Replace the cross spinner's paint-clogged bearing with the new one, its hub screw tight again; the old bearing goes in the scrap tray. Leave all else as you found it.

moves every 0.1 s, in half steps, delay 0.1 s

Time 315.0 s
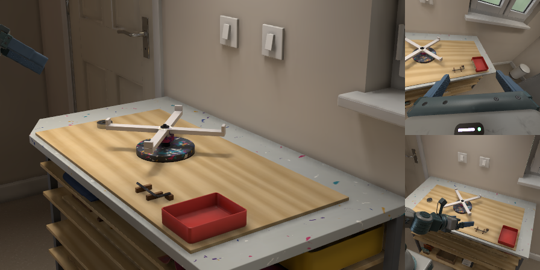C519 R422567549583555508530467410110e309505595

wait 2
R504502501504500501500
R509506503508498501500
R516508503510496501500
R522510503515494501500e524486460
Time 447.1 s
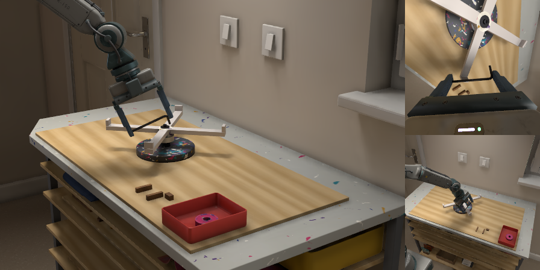C519 R469618609538592489590465525094e372518619

R499480571438452502500
R500482568440454503500
R501496553453462503500
R500514536470474502500
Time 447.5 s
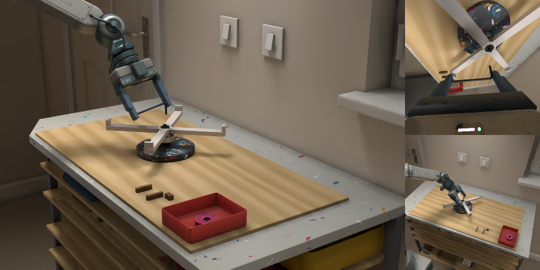C519 R469613625546580461572493569094e363529638

R501518515485488499500
R500510506
R499502502500500500500
hold
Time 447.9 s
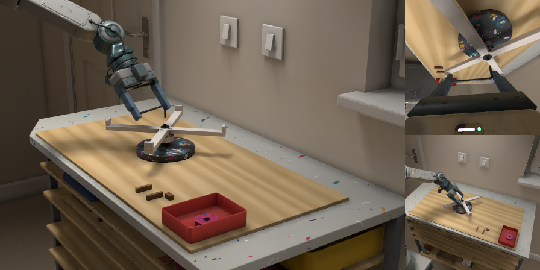C519 R469615629549576457566500575094e361534644

R501500498
R499502497
R499504496
R501508496
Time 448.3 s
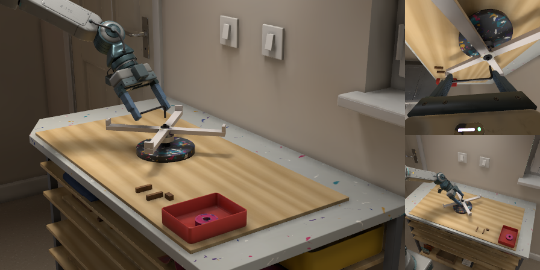C519 R469615628549576457566500575094e361534644

R501514498
R500518500
R498516499
R498514499
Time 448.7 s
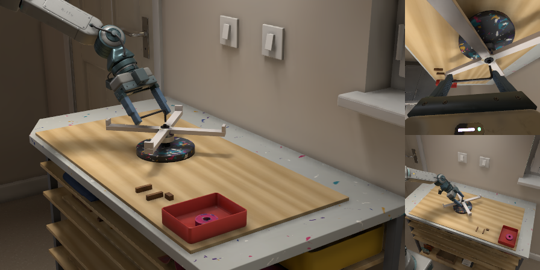C519 R469618628549576457566500575094e362535645

R500512500
R500510500
R500510500
hold
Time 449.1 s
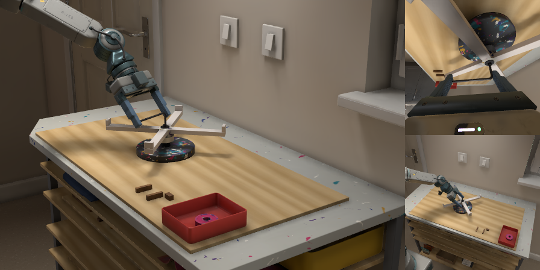C519 R469620628550576458566499575094e362536646

R500510500
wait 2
R500500500
R500490500
R501488498
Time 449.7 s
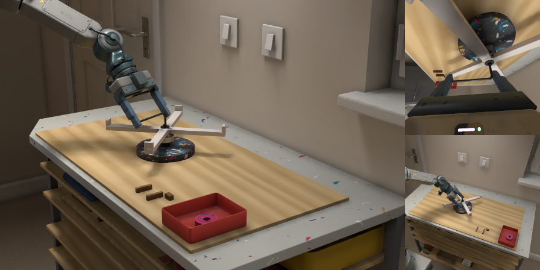C519 R469620628550576458566499575094e362537646

hold
hold
hold
R499502504
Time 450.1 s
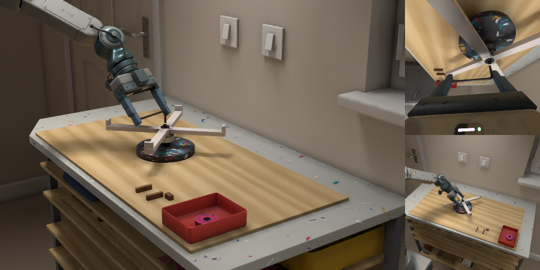C519 R469618628549576457566500575094e362536645

R498504506
R499506504
hold
R501506498
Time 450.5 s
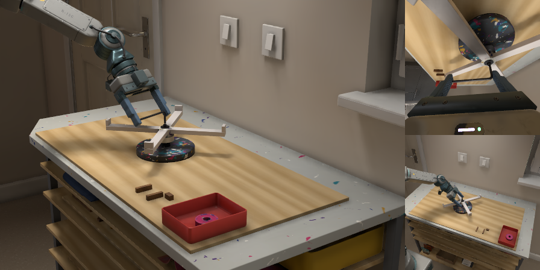C519 R469619629549576457566500575094e362536645

R500508500
R500508500
R500508500
R500508500
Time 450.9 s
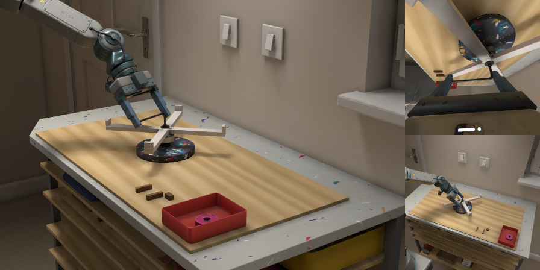C519 R469620629549576457566499575094e362537646

hold
hold
R497504503499510502500
R494504506499522502500
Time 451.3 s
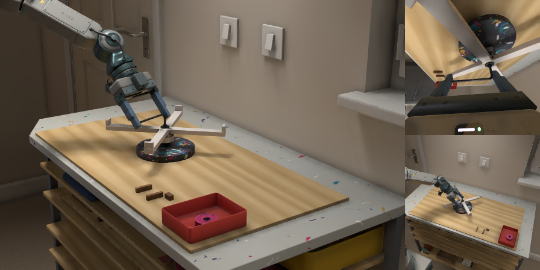C519 R469621629549576457566499575094e362537646

R490504509499530502500
R490506509499532502500
R492506510501532503500
R493506508501530503500
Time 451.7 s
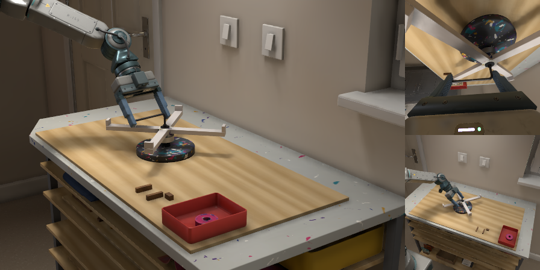C519 R467621630539575447581500559094e363543650

R494508506502524501500
R496508507500518500500
R498506506499512502500
R499506502501506503500
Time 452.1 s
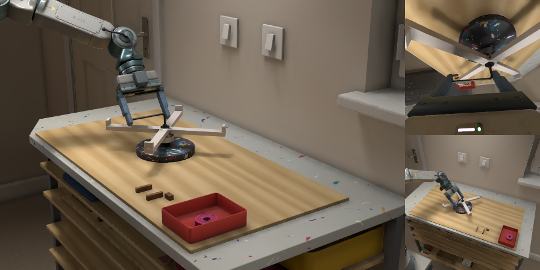C519 R466620631532575442588499548094e366547652

hold
hold
hold
R499506502501506503500
hold
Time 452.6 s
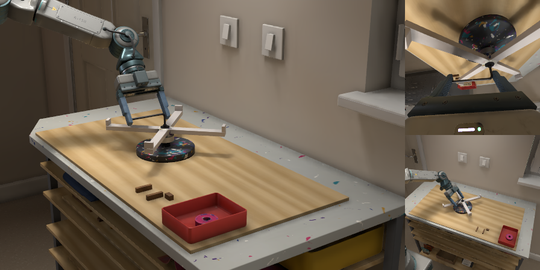C519 R466620632531575442589500546094e367548652

R499506502499506502500
R499508502500506500500
R499508502502506501500
R499506502501506503500
